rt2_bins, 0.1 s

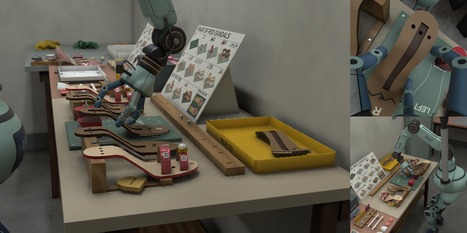R 300 103 60, -59 -4 -81, -4 100 -2, 91, tips 0 -53 146, 46 27 147, -46 27 146. Base. Camera 130 -1028 377, 27 92 -27, 96 -28 1

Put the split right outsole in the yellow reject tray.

0 128 128 128 128 128 128 121 128 129 128 128 128 128 128 128 128 128 128 128
